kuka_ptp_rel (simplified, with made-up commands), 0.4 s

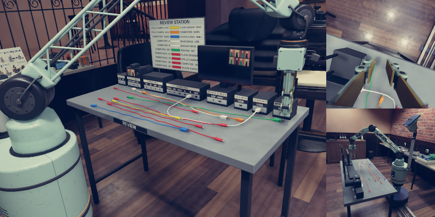R joints 39 48 77 0 55 40, 749 -582 72, 0 0 -100, -98 -19 0, 36. Torso joints 17. Base. Camera -251 -874 466, 67 65 -36, 67 -74 -8

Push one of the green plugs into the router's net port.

PTP_REL {A1 0.04, A2 -1.79, A3 4.42, A4 4.01, A5 -5.29, A6 -1.62}
GRIP(23.4)
